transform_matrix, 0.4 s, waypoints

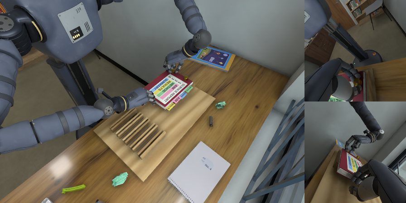R 444 -29 46, 20 46 -87, 34 80 50, 9, tips 15 35 124, 21 58 125, 4 59 126, -12 59 122, -28 61 109. L 472 190 70, 0 -1 -100, 98 22 0, 13, tips 14 -32 124, 24 -62 125, 6 -60 125, -10 -43 56, -22 -42 50. Camera 714 -414 630, -33 53 -78, 87 50 -3
right matrix: -0.920 0.337 0.198 0.444 0.391 0.797 0.461 -0.029 -0.002 0.501 -0.865 0.046; gripper: 0.009; thumb: 0.015 0.035 0.124; index: 0.021 0.058 0.125; middle: 0.004 0.059 0.126; ring: -0.012 0.059 0.122; little: -0.028 0.061 0.109
left matrix: -0.221 0.975 0.002 0.472 0.975 0.221 -0.006 0.190 -0.007 0.000 -1.000 0.070; gripper: 0.013; thumb: 0.014 -0.032 0.124; index: 0.024 -0.062 0.125; middle: 0.006 -0.060 0.125; ring: -0.010 -0.043 0.056; little: -0.022 -0.042 0.050

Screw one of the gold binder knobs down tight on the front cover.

right matrix: -0.921 0.337 0.197 0.444 0.390 0.798 0.460 -0.028 -0.002 0.500 -0.866 0.046; gripper: 0.008; little: -0.028 0.061 0.110
left matrix: 0.139 0.990 -0.005 0.472 0.990 -0.139 -0.002 0.192 -0.003 -0.004 -1.000 0.070; gripper: 0.014; thumb: 0.014 -0.031 0.124; index: 0.024 -0.063 0.125; middle: 0.006 -0.061 0.125; little: -0.021 -0.041 0.051
